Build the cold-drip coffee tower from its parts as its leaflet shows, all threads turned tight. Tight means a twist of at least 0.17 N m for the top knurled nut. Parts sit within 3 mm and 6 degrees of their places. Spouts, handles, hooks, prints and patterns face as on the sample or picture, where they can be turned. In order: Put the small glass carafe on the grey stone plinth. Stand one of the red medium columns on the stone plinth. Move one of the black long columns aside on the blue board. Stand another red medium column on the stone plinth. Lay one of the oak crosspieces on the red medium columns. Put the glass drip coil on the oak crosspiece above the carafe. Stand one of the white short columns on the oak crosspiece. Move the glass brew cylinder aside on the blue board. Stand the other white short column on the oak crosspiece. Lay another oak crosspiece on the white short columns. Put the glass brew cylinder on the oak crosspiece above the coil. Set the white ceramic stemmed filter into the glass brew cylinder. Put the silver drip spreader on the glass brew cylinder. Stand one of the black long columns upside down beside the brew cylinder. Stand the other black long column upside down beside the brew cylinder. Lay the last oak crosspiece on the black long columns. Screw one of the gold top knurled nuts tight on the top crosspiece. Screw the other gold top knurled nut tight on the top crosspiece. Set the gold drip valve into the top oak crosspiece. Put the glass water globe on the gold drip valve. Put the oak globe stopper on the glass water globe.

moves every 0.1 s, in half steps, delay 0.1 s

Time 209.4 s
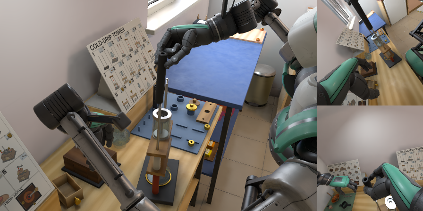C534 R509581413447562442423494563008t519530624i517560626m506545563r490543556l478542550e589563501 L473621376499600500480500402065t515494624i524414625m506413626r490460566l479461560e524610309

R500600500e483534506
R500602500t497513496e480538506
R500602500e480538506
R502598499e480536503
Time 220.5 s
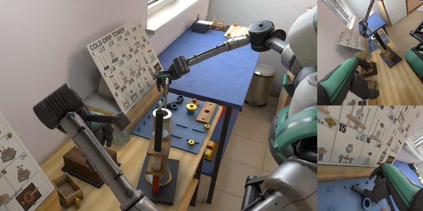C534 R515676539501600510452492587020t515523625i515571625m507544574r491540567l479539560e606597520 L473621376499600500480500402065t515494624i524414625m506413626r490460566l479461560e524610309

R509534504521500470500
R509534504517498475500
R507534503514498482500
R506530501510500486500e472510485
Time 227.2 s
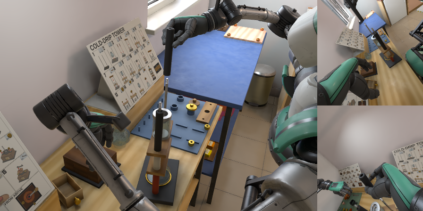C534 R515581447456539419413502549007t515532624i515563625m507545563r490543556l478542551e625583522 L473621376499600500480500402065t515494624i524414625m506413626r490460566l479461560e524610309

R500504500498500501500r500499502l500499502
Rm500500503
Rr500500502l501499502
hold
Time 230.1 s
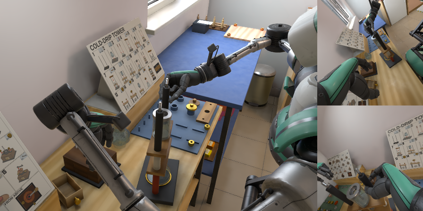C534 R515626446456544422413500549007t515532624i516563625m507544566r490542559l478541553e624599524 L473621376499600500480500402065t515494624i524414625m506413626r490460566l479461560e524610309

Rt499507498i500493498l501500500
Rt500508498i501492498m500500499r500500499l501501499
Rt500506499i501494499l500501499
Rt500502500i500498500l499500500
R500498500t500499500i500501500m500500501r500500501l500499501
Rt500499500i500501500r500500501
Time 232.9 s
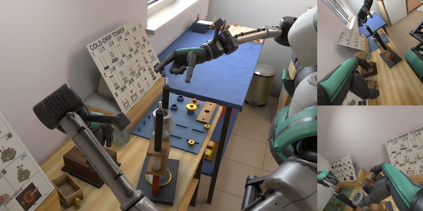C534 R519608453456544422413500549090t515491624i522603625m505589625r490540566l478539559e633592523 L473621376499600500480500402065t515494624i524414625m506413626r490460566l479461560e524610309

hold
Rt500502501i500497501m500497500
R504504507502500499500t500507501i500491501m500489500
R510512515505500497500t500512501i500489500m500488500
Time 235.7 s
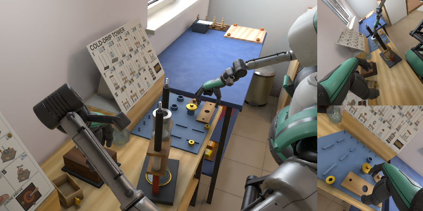C534 R568686531500600497408501539066t515506624i524587626m506587625r490540566l478539560e668603512 L473621376499600500480500402065t515494624i524414625m506413626r490460566l479461560e524610309

R503514505
R500506500
hold
hold
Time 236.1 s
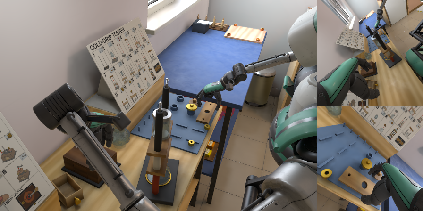C534 R569688532501600499408501539066t515506624i524587626m506587625r490540566l478539560e667603512 L473621376499600500480500402065t515494624i524414625m506413626r490460566l479461560e524610309

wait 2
R501502502
R501508502
R500516500
R500524500
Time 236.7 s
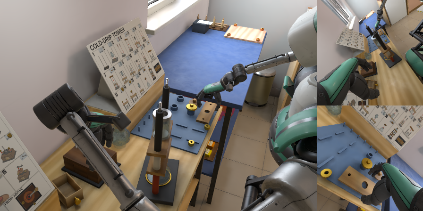C534 R569690532500600500408501539066t515506624i524587626m506587625r490540566l478539560e667603513 L473621376499600500480500402065t515494624i524414625m506413626r490460566l479461560e524610309

R502528499
R500526500
R500518500
R500508500
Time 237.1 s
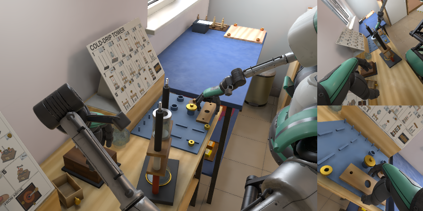C534 R569695532501600499408501539066t515506624i524587626m506587625r490540566l478539560e664603514 L473621376499600500480500402065t515494624i524414625m506413626r490460566l479461560e524610309

R500502500
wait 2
R502500499t500504500i500498500m500497500
R502502499t500506500i500496500m500495500
Rm500495500
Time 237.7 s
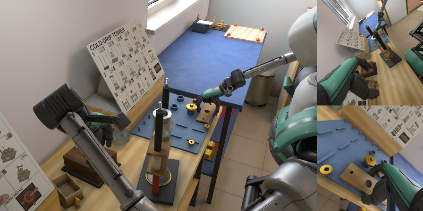C534 R569696532500600500408501539065t515507624i524587626m506586625r490540566l478539560e664603515 L473621376499600500480500402065t515494624i524414625m506413626r490460566l479461560e524610309

R500502500t500505500i500496500m500495500
Rt500504500i500496500m500495500
Rt500499500i500495500m501500500
Rt500503500i500499500m500498500
Rt501513499i500496500m500494499r500500498l501500498
Rt502522497i499492499m500490498r500500497
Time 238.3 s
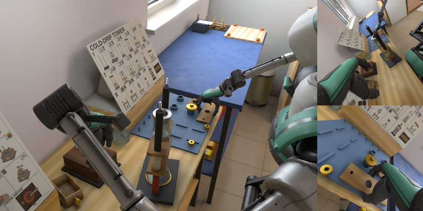C534 R569696532500600500408500539056t515511624i524581626m506582625r490540566l478539560e663603515 L473621376499600500480500402065t515494624i524414625m506413626r490460566l479461560e524610309

Rt502524496i499489498m500488497r500500497l501500497
Rt502524496i499487498m500487497r500500497
R500498500r500500497l501500497
R500490500i499488499r500500497
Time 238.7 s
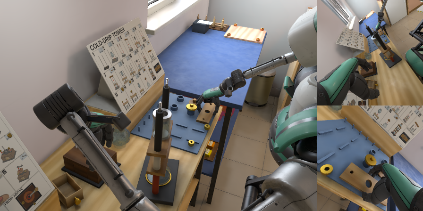C534 R569696532500600500408501539053t515514624i524581625m507581625r490540563l479539557e663603515 L473621376499600500480500402065t515494624i524414625m506413626r490460566l479461560e524610309

R503474501r500500497l500500498
R507458500r500500497l500500498
R513442499
R513428494r500501498l500501498
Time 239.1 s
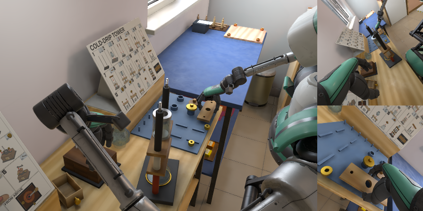C534 R570691532501600500408501539053t515513624i524581625m507581625r490540559l479539554e666603513 L473621376499600500480500402065t515494624i524414625m506413626r490460566l479461560e524610309

R502418485500498500500
R486414471500496500500
R467414459500494500500r499501499l500501499
R454414449500494500500
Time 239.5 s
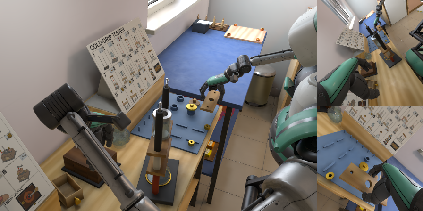C534 R570675529500600500408500538053t515513624i524581625m507581625r490541557l479540552e673602508 L473621376499600500480500402065t515494624i524414625m506413626r490460566l479461560e524610309

R446412444498494501500
R444412445498494501500r500502499l500501500
R444412445500494500500
R443414443500494500500
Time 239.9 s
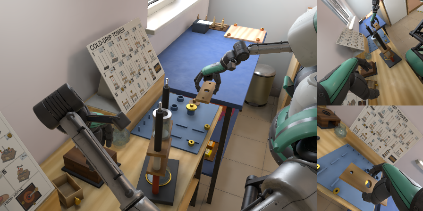C534 R560658518500600499406500534053t515513624i524581625m507581625r490542556l478541551e668601512 L473621376499600500480500402065t515494624i524414625m506413626r490460566l479461560e524610309

R443414443500494500500
R444412445500492500500
R446412444
R446414444498494501500
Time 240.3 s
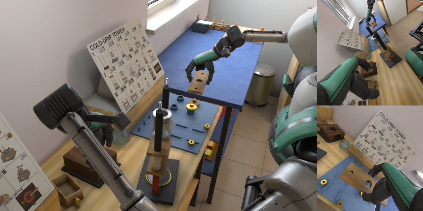C534 R549640507500600500404500530052t515513624i524581625m507581625r490543556l478542551e655599519 L473621376499600500480500402065t515494624i524414625m506413626r490460566l479461560e524610309

R446412444498494501500
R446412444500492500500e414460514 Le500500500
R445414442500494500500e413454507
R445414442501494502500e415450499
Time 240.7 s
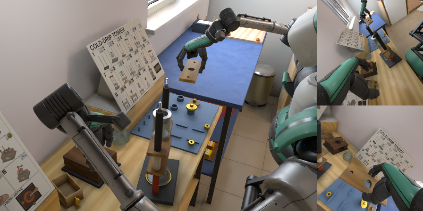C534 R538622495500600500403500525052t515513624i524581625m507581625r490543556l478542551e638593523 L473621376499600500480500402065t515494624i524414625m506413626r490460566l479461560e524610309

R449422438500494500500
R452432431500494500500
R458450418
R462466406499496503500
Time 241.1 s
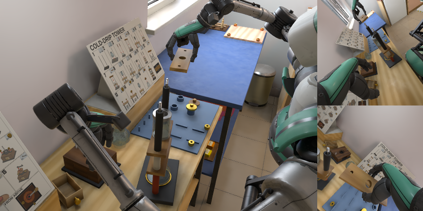C534 R527606483501600501402500521052t515513624i524581625m507581625r490543556l478542551e620583522 L473621376499600500480500402065t515494624i524414625m506413626r490460566l479461560e524610309

R467478395e423460468
R470486389500496500500e423458461
R472490388500496500500e425460455
R472492388
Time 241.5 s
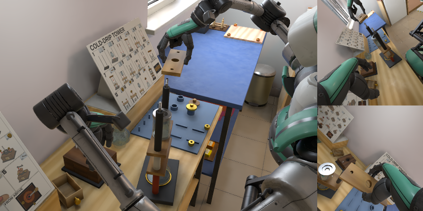C534 R520600462500600501402500519052t515513624i524581625m507581625r490543556l478542551e603575515 L473621376499600500480500402065t515494624i524414625m506413626r490460566l479461560e524610309

R472490390498498501500
R474494394
R477498411498498501500e446476444
R481504429501498502500
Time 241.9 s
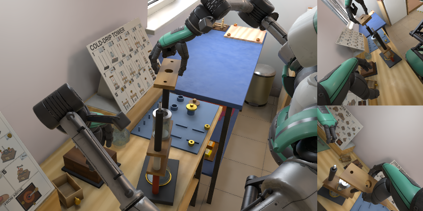C534 R514599439500600501402500517052t515513624i524581625m507581625r490543556l478542551e587568503 L473621376499600500480500402065t515494624i524414625m506413626r490460566l479461560e524610309

R490508457
R495510477
hold
R500504500498498501500
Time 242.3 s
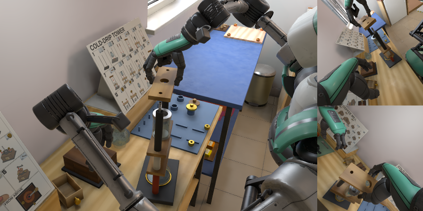C534 R511601429500600502401499517052t515513624i524581625m507581625r490543556l478542551e581566496 L473621376499600500480500402065t515494624i524414625m506413626r490460566l479461560e524610309

hold
hold
hold
R502500499
R502502499
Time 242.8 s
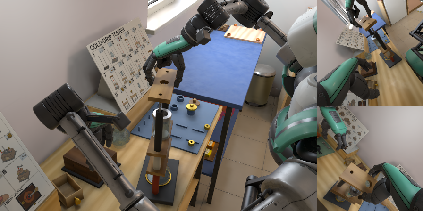C534 R511601429499600501401499516052t515513624i524581625m507581625r490543556l478542551e581566497 L473621376499600500480500402065t515494624i524414625m506413626r490460566l479461560e524610309

R501506502499498498500
R501510502
R501510502499498498500
R500510500
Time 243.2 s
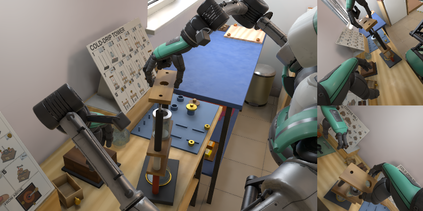C534 R511603429500600501401500515052t515513624i524581625m507581625r490543556l478542551e581567497 L473621376499600500480500402065t515494624i524414625m506413626r490460566l479461560e524610309

R500510500
R502512499
R502512499
R500510500
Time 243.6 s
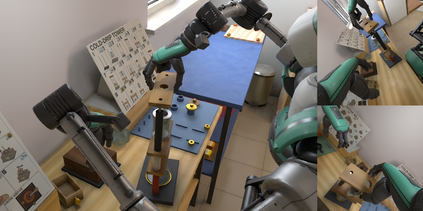C534 R511605429500600500401500515052t515513624i524581625m507580625r490543556l478542551e581568498 L473621376499600500480500402065t515494624i524414625m506413626r490460566l479461560e524610309

R500510500
R500512500
R500512500
R500510500
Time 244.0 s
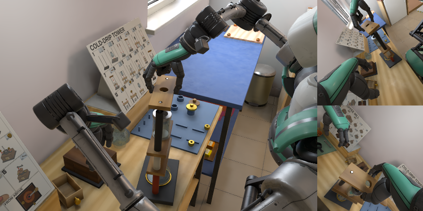C534 R511608429500600500401500514053t515513624i524581625m507580625r490543556l478542551e581569498 L473621376499600500480500402065t515494624i524414625m506413626r490460566l479461560e524610309

R500510500
R500512500
R502512499
R500498500
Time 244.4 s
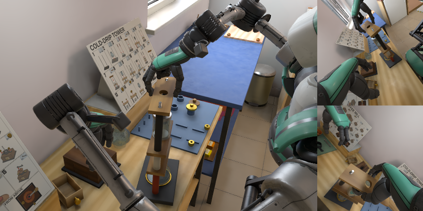C534 R511610429500600500401500515052t516513624i524580625m507580625r490543556l478542551e580570498 L473621376499600500480500402065t515494624i524414625m506413626r490460566l479461560e524610309

R500498500
hold
hold
Rt500525495i500489499m499489498
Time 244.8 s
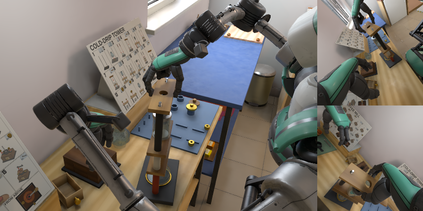C534 R511610429500600500401500515053t516513624i524580625m507580625r490543556l478542551e580571498 L473621376499600500480500402065t515494624i524414625m506413626r490460566l479461560e524610309

hold
hold
R500498500
R500494500
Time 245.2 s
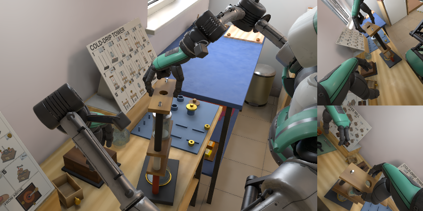C534 R511610429500600500401500515052t515514624i524581626m506581625r490543556l478542551e580570498 L473621376499600500480500402065t515494624i524414625m506413626r490460566l479461560e524610309

R500490500
R500488500
R500488500499500498500
R500486500
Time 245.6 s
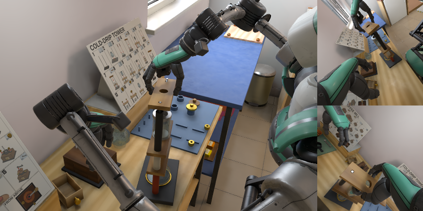C534 R511608429500600500401500515052t515514624i524581626m506581625r490543556l478542551e580570498 L473621376499600500480500402065t515494624i524414625m506413626r490460566l479461560e524610309

R500486500
R502486499
R503486501
R501488502
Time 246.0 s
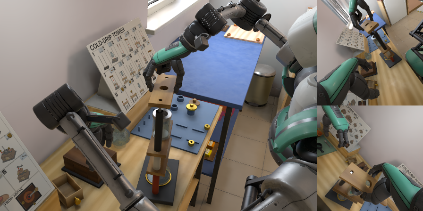C534 R511606429501600500401501515052t515514624i524581626m506581625r490543556l478542551e580569498 L473621376499600500480500402065t515494624i524414625m506413626r490460566l479461560e524610309

R501490502
hold
R500502500
R500510500
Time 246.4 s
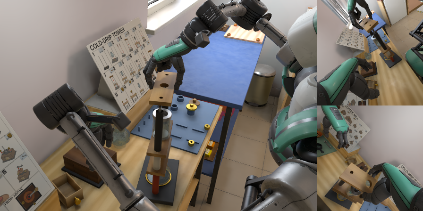C534 R512604429501600500401501515052t515514624i524581626m506581625r490543556l478542551e581569498 L473621376499600500480500402065t515494624i524414625m506413626r490460566l479461560e524610309

R500514500
R500512500
R500512500
R500512500
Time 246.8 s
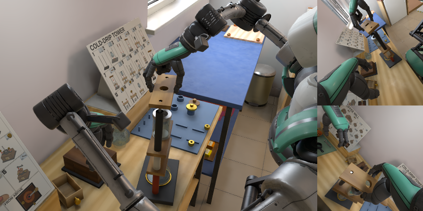C534 R511607429501600500401501515052t515514624i524581626m506581625r490543556l478542551e580570498 L473621376499600500480500402065t515494624i524414625m506413626r490460566l479461560e524610309

R500510500
R500510500
R500512500
R500512500
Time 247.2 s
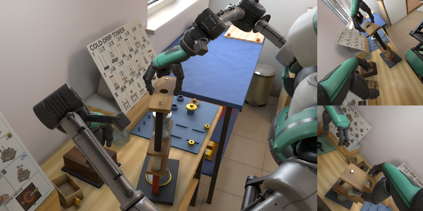C534 R512609429501600500401501515052t515514624i524581626m506581625r490543556l478542551e580571498 L473621376499600500480500402065t515494624i524414625m506413626r490460566l479461560e524610309

R500510500
R500508500
R500506500
hold
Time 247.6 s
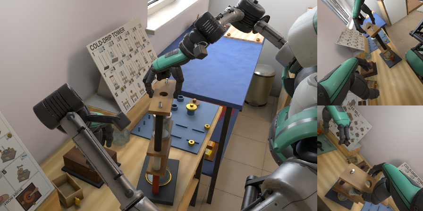C534 R511611429501600500401501515052t515514624i524581626m506581625r490543556l478542551e580572498 L473621376499600500480500402065t515494624i524414625m506413626r490460566l479461560e524610309

hold
Rt502523496
Rt501511499i499495500m500494499
R501498502t499500500i500501500m500500501
Rt500499500m500501500
R502496499t500499500i500502500m500502500
R502492499t500499500i500502500m500502500
R502486499t500497500i500503500m500503500
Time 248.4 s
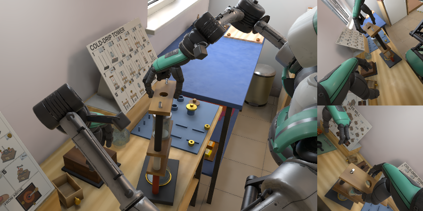C534 R512611429501600500401501515057t515511624i524583626m506583626r490543556l478542551e580572499 L473621376499600500480500402065t515494624i524414625m506413626r490460566l479461560e524610309

R509478499t500493500i500506500m500506500r500500503l500500502
R518472496i500504500r500497506l501498505e509484499
R530472495t500496500m500503500r500499504l500499503e513478499
R535476495t500499500r500498505l501498505
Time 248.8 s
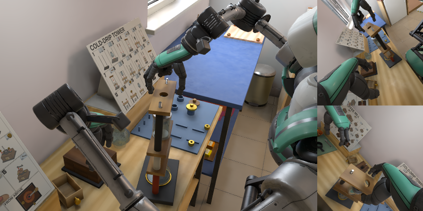C534 R513607428501600500401501515068t515506624i524588626m506588626r490542559l478541553e581570499 L473621376499600500480500402065t515494624i524414625m506413626r490460566l479461560e524610309

R528484496r500499505
R517494497r500498503
R506498499r500500502l500500502
hold
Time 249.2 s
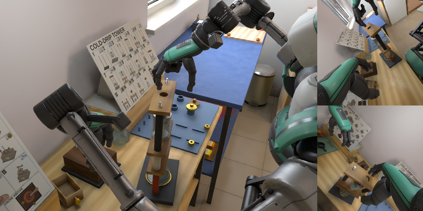C534 R519604428501600500401501515069t515505624i524588626m506589626r490540565l479539558e583568499 L473621376499600500480500402065t515494624i524414625m506413626r490460566l479461560e524610309

hold
hold
Li500499500
Lt500502500i499497500m500505498
Lt499507501i496491501m499520490
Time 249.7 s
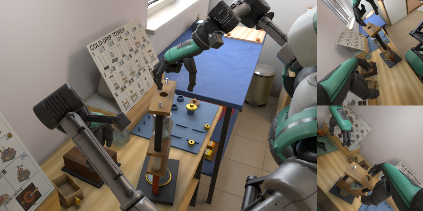C534 R519604428501600500401501515069t515505624i524588626m506589626r490540566l478539559e583567499 L473621376499600500480500402066t515494624i524413625m506413626r490460566l479461560e524610309

Lt500514500i494485500m499538470
Lt500515498i493486498m500535456
Lm501519463
Li497497499m501505480
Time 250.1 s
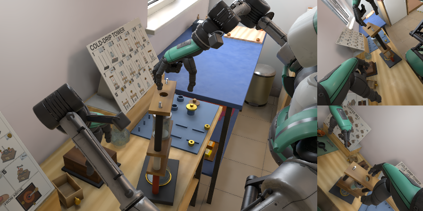C534 R519604428501600500401501515069t515505624i524588626m506589626r490540566l478539559e583567499 L473621376499600500480500402068t515509624i517396625m506454587r490460566l479461560e524610309

Lm500501493
Lt500501500
Li500499500m500500499
hold
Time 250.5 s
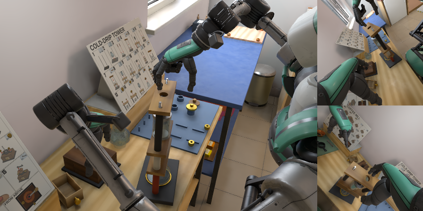C534 R519604428501600500401501515069t515505624i524588626m506589626r490540566l478539559e583567499 L473621376499600500480500402071t515512623i515395624m506456574r490460566l479461560e524610309

hold
R502496511t500504500i499497500m500496500 L503500501502498499500t500496501i500504501
R505494523t500510500i499491500m500490500 L505504504502494496500t500490502i500510502
R509490544t500512500i500490500m500488500 L509508506505488492500t500488501i500509501
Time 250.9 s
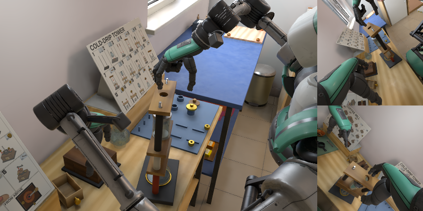C534 R519603429501600500401501515065t515507624i524587626m506587626r490540566l478539559e584568500 L473621376500600501481501402068t515510624i515397625m506456574r490460566l479461560e524610309

R514486564t500511500i500490500m500488500 L513512509507480489500t500489500i500507500
R520486584t500509500i500495500m500494500 L518516510511474484500t500497500i500505500
R523494594t500502500i500494500m500496500e569524554 L522518512513472483500t500499500i500502500
R526512595502498499500t500503500e575528552 L523520514514470482500t500495500i500507500m500500499l500500499
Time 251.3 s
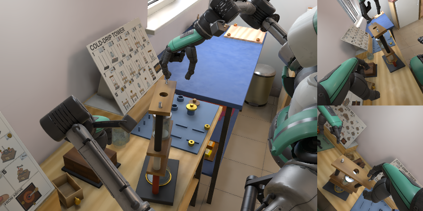C534 R522601443501600500401501515040t515520625i524576626m506574626r490540566l478539559e592571508 L476624379509599507496507400052t515499625i515407625m506456574r490460566l479461560e527612305

R530532590t500504499i500496499m500496499 L521522515514470482500t500499500i500502500m501500500l501500500
R531552584500498500500t500501500i500499500m500499500 L520520513513470480500t500496500i500505500m501500500
R534566580500498500500 L522522512513470480500t500501500i500499500m500500501
R534570580502496499500t500499500m500501500 L523522514513470480500
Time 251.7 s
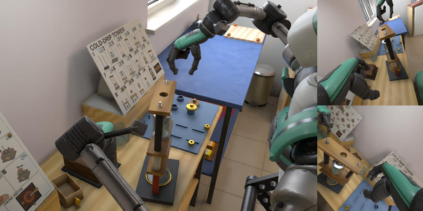C534 R528609461501600500401501513035t515522624i524572626m506571626r490540566l478539559e608579518 L481628382519596520519516403046t515496625i515412625m507456574r490460566l479461560e533613298

R535572579 L523522514514470482500
R535572579500498500500 L522522512514470482500i500499500
R534572578500498500500 L524522511513468483500
R534572578500496500500 L524522511512468481500
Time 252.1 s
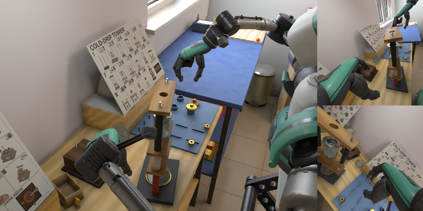C534 R535624477501600499401501511036t515522624i524572626m506572625r490540566l478539559e626590523 L486633386526590534542521412048t515497625i515410625m506456575r490460566l479461560e540609291

R535572579 L522522512513470480500
R535574579502498499500 L522522512514470482500
R534574578503498501500 L523522514514470482500
R536572577501496502500 L525522513514470482500
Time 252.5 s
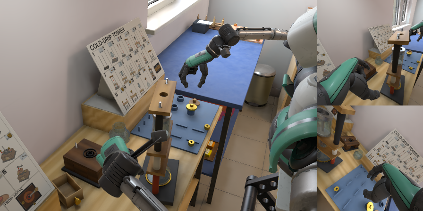C534 R543639493502600499400502508036t515522624i524572626m506572625r490540566l478539559e644597522 L491637389529583548563521425048t515497625i515410625m506456575r490460566l479461560e547601286

R537572574 L525522513514470482500
R538576561500498500500 L525522513513470480500
R539580544502498499500 L523524514513470480500
R541584519e534508483 L523524514513470483500e507488500
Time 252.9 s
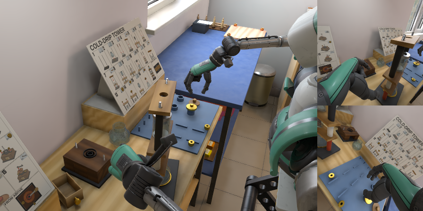C534 R550655507501600499400501506036t515522624i524572626m506572625r490540566l478539559e657600518 L496641392528573562580518443048t515497625i515410625m506456575r490460566l479461560e552594283

R543588497e531508485 L525524513513468483500e506472501
R544588480e526504489 L525520513514470482500
R544586472500498500500e518502491 L525520513514472482500
R539580471 L524520516513472483500
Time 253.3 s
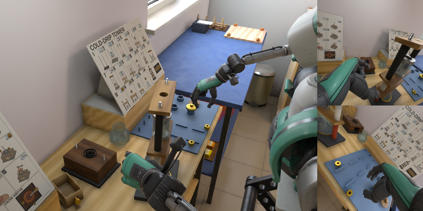C534 R559673506501600500400501506036t515522624i524572626m506572625r490540566l478539559e663601515 L500646395522563575592511463048t515497625i515410625m506456575r490460566l479461560e553588284

R530572476 L524520520511474484500
R519552486 L520516525508478486500
R512536493 L515514524507484489500
R505518497 L511508521
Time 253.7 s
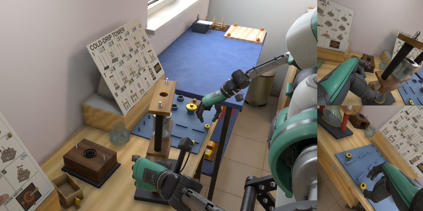C534 R564686502501600500400501505036t515522624i524572626m506572625r490540566l478539559e664601515 L505649400515555582598502480048t515497625i515410625m506456575r490460566l479461560e546576292

R499508498 L507504519503496498500
L503500512
L501500506
R501500502
